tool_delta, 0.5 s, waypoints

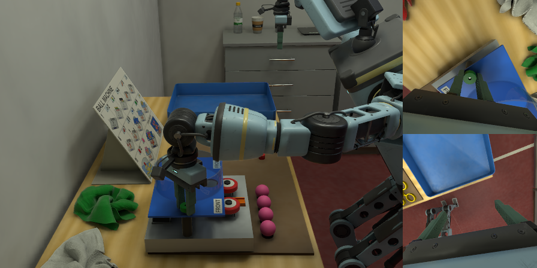R 324 437 1831, 0 100 0, 16 0 99, 110. L -55 592 856, 0 100 0, -65 0 76, 27. Base. Camera 728, -1 42 91, 100 3 0

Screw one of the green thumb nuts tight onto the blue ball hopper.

R500500500 L500500499500500514515 B500500500
